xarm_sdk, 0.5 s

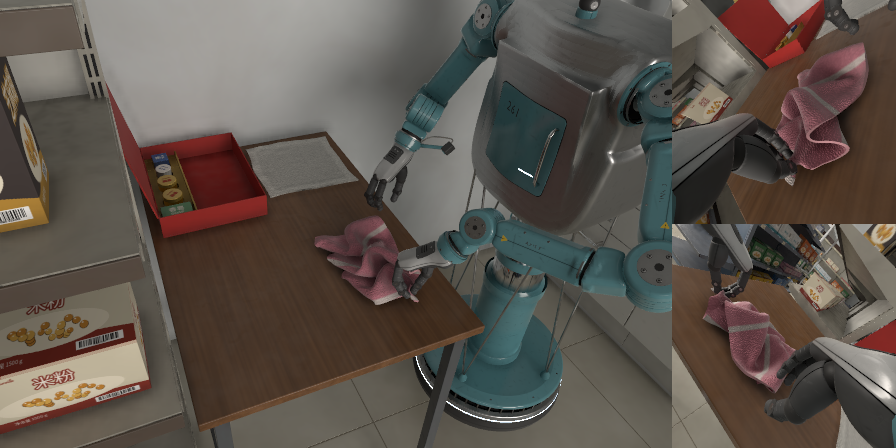R 389 -111 81, 0 -1 -100, 97 26 0, 34, tips 15 22 124, 21 71 125, 4 71 125. L 452 129 37, 0 0 -100, -86 51 0, 0, tips 16 -42 125, 21 -60 124, 4 -54 127. Base. Camera 929 750 827, -33 -70 -63, -92 40 4
right.set_servo_cartesian([388.9, -111.2, 80.6, 179.9, 0.3, 104.9])
right.set_gripper_position(299)
right.move_thumb(15.0, 22.4, 124.5)
right.move_index(21.2, 71.0, 125.2)
right.move_middle(4.0, 71.2, 125.0)
left.set_servo_cartesian([452.5, 128.9, 37.4, -180.0, 0.3, -120.4])
left.set_gripper_position(0)
left.move_thumb(16.0, -42.1, 124.5)
left.move_index(21.5, -60.4, 124.2)
left.move_middle(4.3, -53.7, 127.2)
base.move(0.0, 0.0, 0.0)

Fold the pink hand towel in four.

right.set_servo_cartesian([388.8, -111.4, 80.4, 179.9, 0.4, 104.9])
right.move_thumb(14.9, 22.7, 124.5)
right.move_index(21.2, 71.2, 125.3)
right.move_middle(3.9, 70.4, 125.0)
left.set_servo_cartesian([433.8, 218.7, 90.9, -180.2, 0.2, -106.4])
left.move_thumb(17.0, -61.9, 116.2)
left.move_index(20.7, -51.8, 121.3)
left.move_middle(4.4, -43.5, 122.3)
base.move(0.1, 0.0, 0.0)
